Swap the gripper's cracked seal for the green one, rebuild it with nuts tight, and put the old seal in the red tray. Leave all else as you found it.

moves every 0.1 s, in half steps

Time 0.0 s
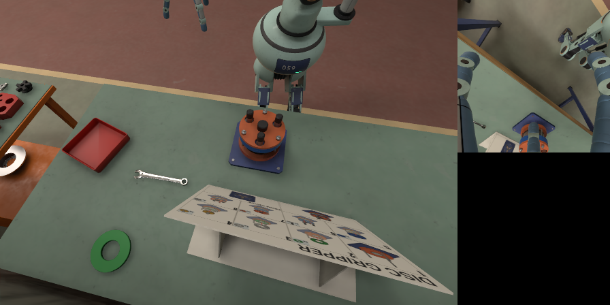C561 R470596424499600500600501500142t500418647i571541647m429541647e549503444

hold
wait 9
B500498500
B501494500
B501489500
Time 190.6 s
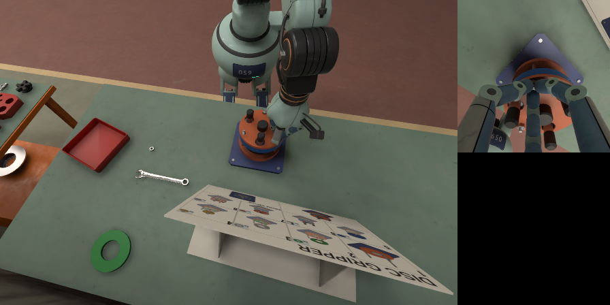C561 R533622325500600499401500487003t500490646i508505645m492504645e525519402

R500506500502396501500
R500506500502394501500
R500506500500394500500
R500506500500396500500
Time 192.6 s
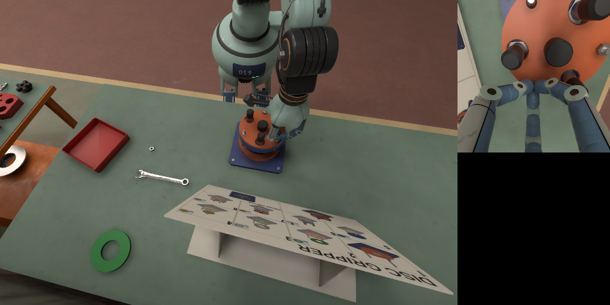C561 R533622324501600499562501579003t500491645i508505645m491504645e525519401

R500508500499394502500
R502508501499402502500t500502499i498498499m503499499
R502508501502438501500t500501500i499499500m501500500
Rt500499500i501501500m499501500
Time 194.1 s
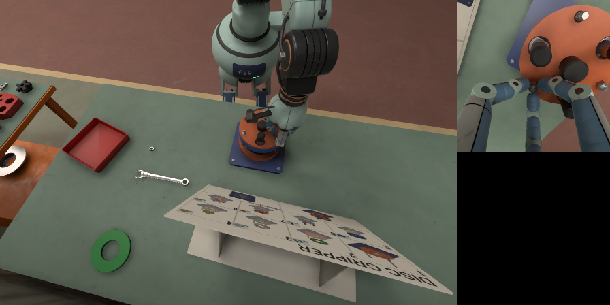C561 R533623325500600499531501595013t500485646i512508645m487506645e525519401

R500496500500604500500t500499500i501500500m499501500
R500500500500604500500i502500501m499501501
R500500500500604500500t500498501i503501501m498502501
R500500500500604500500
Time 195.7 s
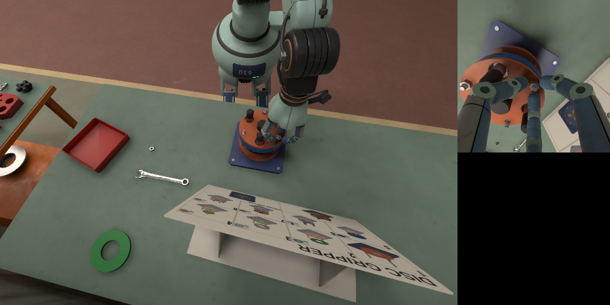C561 R533622325500600499470499405018t500483647i516509647m487509646e525519401

R500500500500604500500m499500500
R497500501500604500500
R498500499500604500500m498501500
R500500500500606500500m499500500
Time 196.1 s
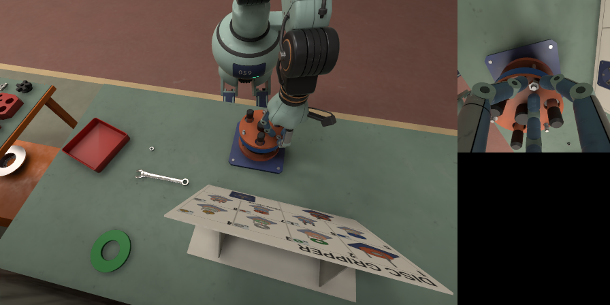C561 R533622325500600499412500453019t500483647i516509647m485509646e525519401

R500500500500606500500
R500500500498604499500
R500500500498604499500
R500500500500604500500
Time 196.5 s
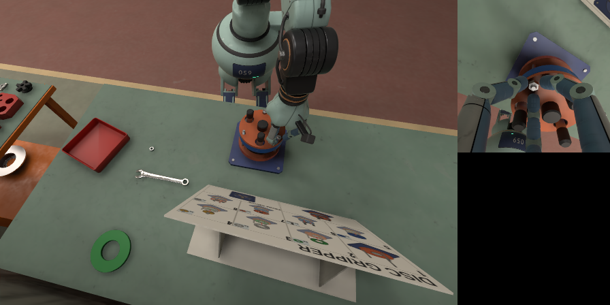C561 R533622325500600499402501521019t500483647i516509647m484509646e525519402

R500500500500604500500
R502502501500604500500
R503502503500604500500
R499502502500596500500i499502500m498500501
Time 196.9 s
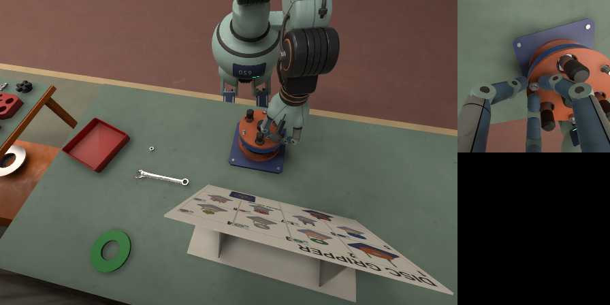C561 R533622325500600499445501583018t500483647i515507647m485508646e525519402

R498502499500560500500i500503500
R500504500500522500500t500505500i495498500m504498500
R502502501500504500500
R500500500t500505500m505497500
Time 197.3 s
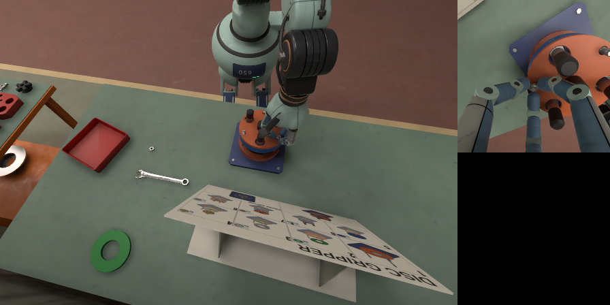C561 R533623325500600499470501595013t500486647i512507647m488507647e525519401

Rt500500499i499499500m505497500
Rt500502499i498498499m501500499
Rt500506498i494496497m505497497
R500500500500492500500t500506498m504498497
R500500500500456500500
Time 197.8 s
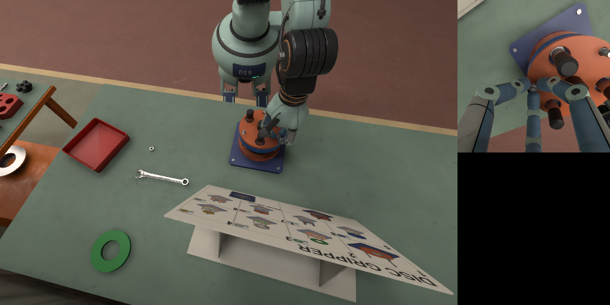C561 R533623325500600499469501595011t500486647i511507647m489506647e525519401

R500500500500418500500
R500502500500400500500i495496497m504498498
R500502500500396500500t500505498i495495497m505498498
R500502500500396500500t500505498m505498498
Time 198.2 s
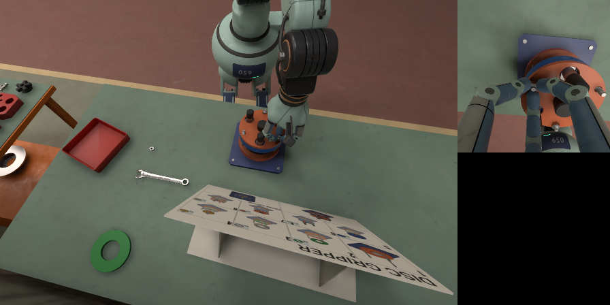C561 R533623324500600499415501552008t500487647i510507647m489505646e525519401

R500502500500396500500i495494497
R500502500500396500500
R500502500500396500500
R501502503500396500500
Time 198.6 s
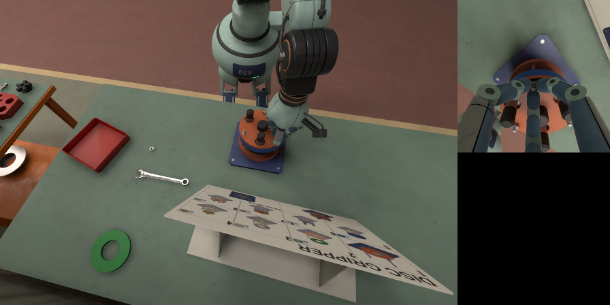C561 R533623324500600499403500477008t500488647i510507647m490505646e525519401

R501502503500396500500
R500502500502398501500
R500502500502396501500
R499502502500396500500
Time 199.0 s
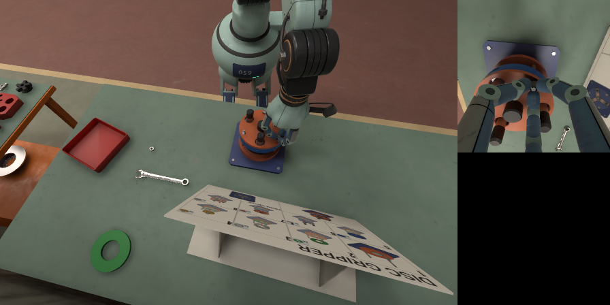C561 R533623324500600499447499415008t500488647i510507647m490505646e525519401

R499502502500396500500
R499504502500396500500
R500504500500394500500
R500502500502396501500
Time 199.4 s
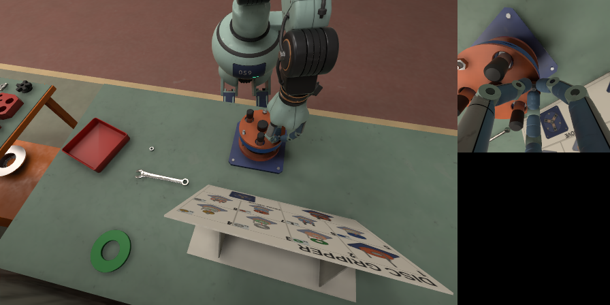C561 R533623324500600498523498403008t500488646i510507647m490506646e525519402

R499502502502396501500
R499504502500396500500
R499504502500396500500
R500504500500396500500
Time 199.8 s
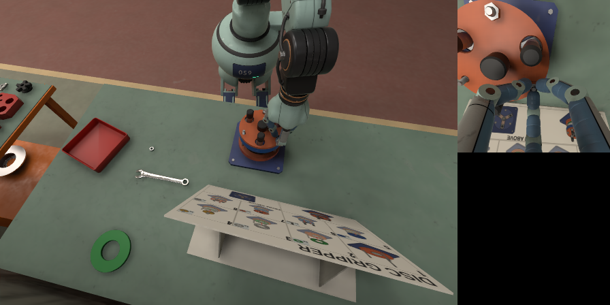C561 R533622325500600499585499448008t500488646i510507647m489506646e525519402

R500504500502396501500
R500504500502398501500
R500504500500396500500
R499504502500396500500
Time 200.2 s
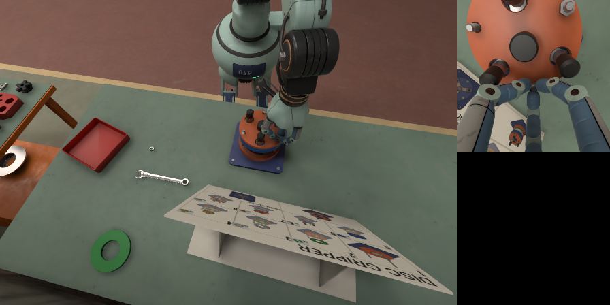C561 R533623324500600499597500523008t500488647i510507647m489505646e525519401

R499504502500396500500
R500504500500396500500i496494497m506499498
R500504500500396500500
R500504500500396500500
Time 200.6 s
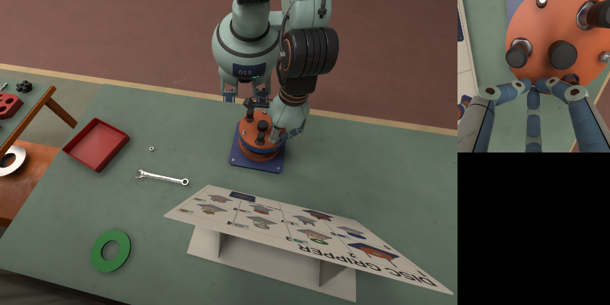C561 R533622325500600499553501585008t500488647i510506647m490506646e525519401

R500504500500402500500t500503498i497496497m504499498
R500504500500440500500t500501499i499499499m501499499
R500504500500478500500t500499500i501501500m499500500
Rt500497500i502502500m497502500
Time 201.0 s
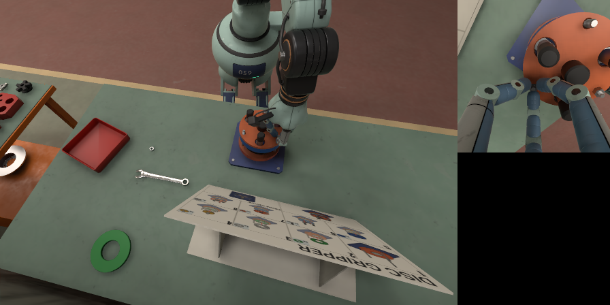C561 R533623325500600499509501600009t500487646i511507646m489506646e525519401

Rt500496500i504502500m496503500
hold
Rt500498500m498501500
hold
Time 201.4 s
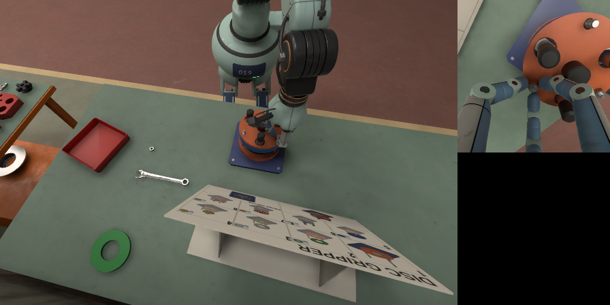C561 R533623325500600499509501600017t500483646i514509646m486508646e525519401

Ri501500500
hold
Rm499501501
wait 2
R500498500500544500500
R500496500500588500500
R500496500500604500500
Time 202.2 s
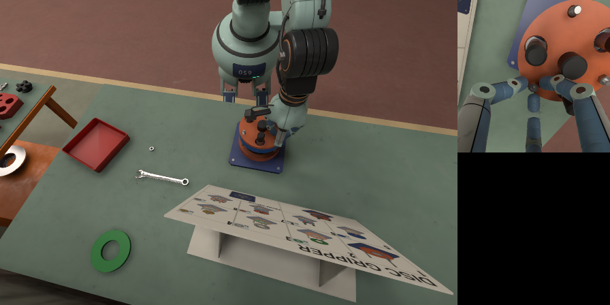C561 R533622325500600499540501592019t500483646i515509646m485509647e525519401

R500498500500604500500
R500500500500604500500
R500502500500604500500
R501502503500604500500
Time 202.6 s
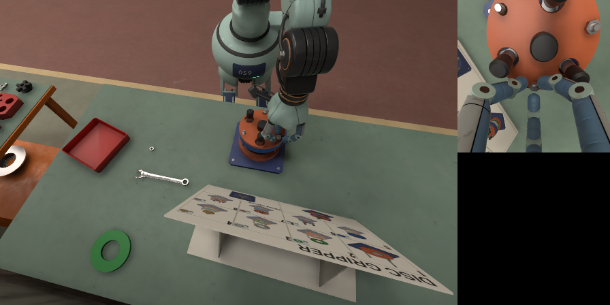C561 R533622324500600499593500537018t500483646i514506646m485509647e525519402

R501502503502606501500i501504501
R500500500500604500500i502502501
R500500500500604500500i501501500
R500500500500606500500
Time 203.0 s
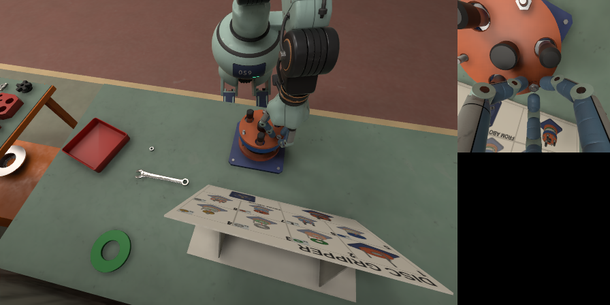C561 R533622325500600499592500460019t500483646i515509647m485509647e525519402

R500500500500604500500i500499500
R500500500500606500500
R500500500500606500500
R500500500500604500500
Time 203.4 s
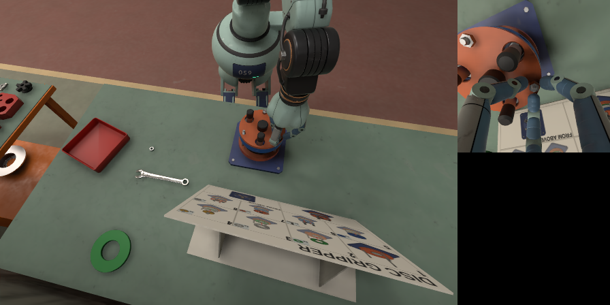C561 R533622325500600499536499407019t500483646i515509647m485509647e525519401

R500500500500604500500
R500500500500604500500
R500500500498598499500
R499502502500560500500m499499500
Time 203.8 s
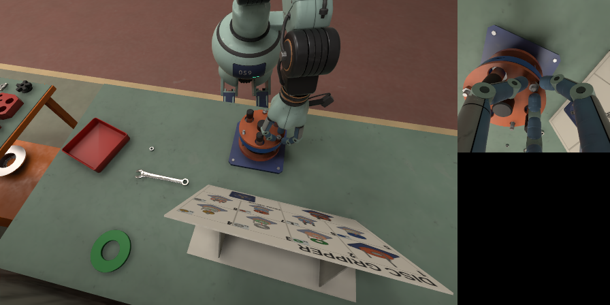C561 R533622324500600499469499405019t500483646i515509647m486510647e525519401

R497504501500522500500t500505500i496498500m503496500
Rm504497500
Rt500505500i495498500m504498500
Ri499500500m499501500
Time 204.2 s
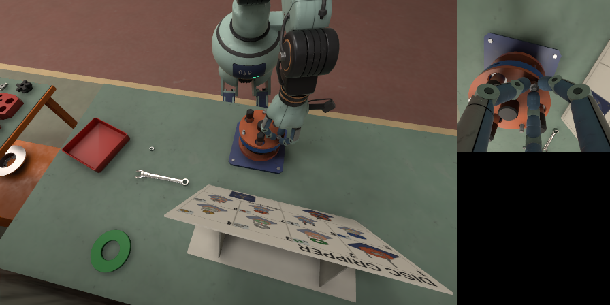C561 R533623325500600499452499412012t500487647i513507647m488506647e525519401

Rt500503498i495497497m504498497
Rt500505497i493496496m507496496
R500502500500492500500
R500500500500456500500t500504498
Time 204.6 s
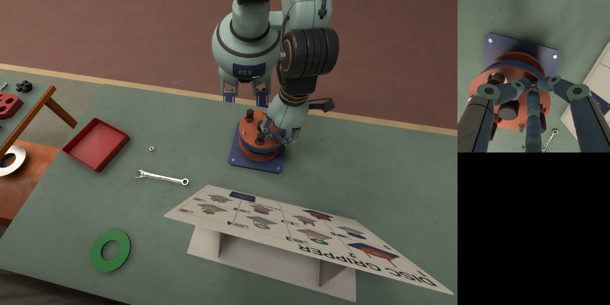C561 R533623325500600499454499411010t500488646i512507647m489506646e525519401

R500500500500416500500m506498498
R500502500500398500500
R500502500500396500500
R500500500502396501500
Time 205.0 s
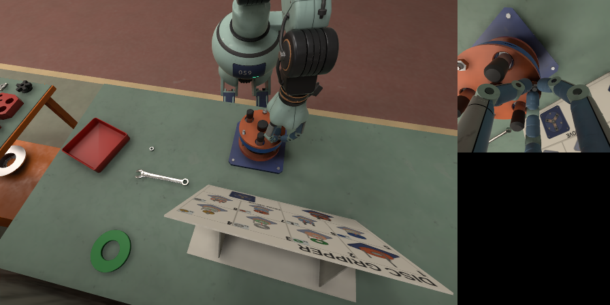C561 R533623325500600498511498401009t500488646i511508646m489505646e525519402

R502500501502394501500
R502502501500394500500
R500502500500396500500
R500502500500394500500i497495497m507500497
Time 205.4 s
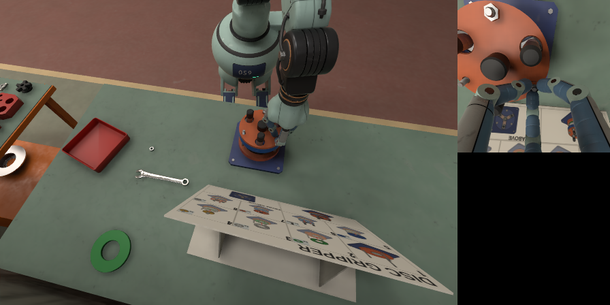C561 R533623325500600498579499438009t500489646i510508646m488505646e525519402

R502502501502396501500
R502502501502396501500
R501502503500396500500
R499502502500394500500
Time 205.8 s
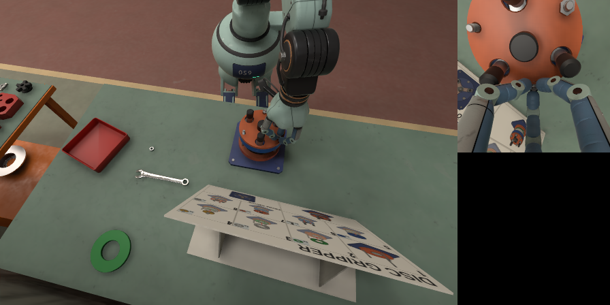C561 R533623324500600499598500522008t500488646i511506645m489505646e525519401

R499502502500394500500
R499502502500394500500
R499502502500394500500
R499502502502396501500i497498499m507499497
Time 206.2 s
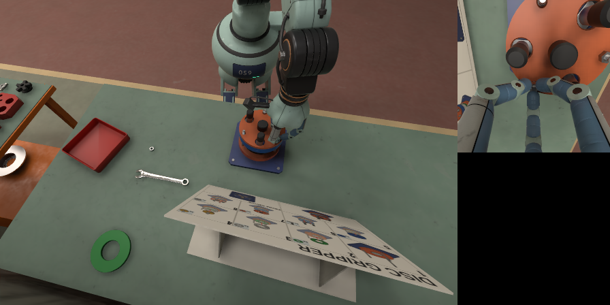C561 R533623324500600498553501585008t500488646i511506645m489505646e525519402

R499502502502402501500t500502499i498498499m505499498
R499502502500440500500t500501500i499499500m502500500
R499502502500478500500t500499500i501500500m499500500
Rt500497500i502501500m497502500
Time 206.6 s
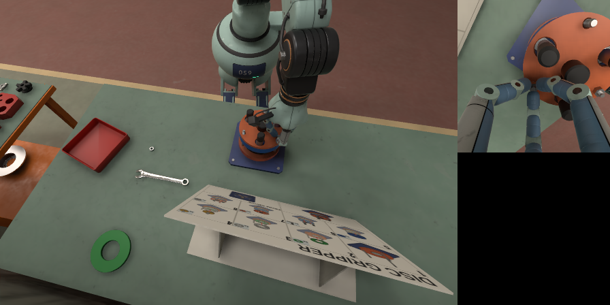C561 R533622325500600499509501600010t500487646i511506646m489506646e525519401

R500502500500500500500
R500502500i502501500
Ri500501500m498501500
Rt500499500i501501500
Ri501501501m499501501
Rt500498501i502501501
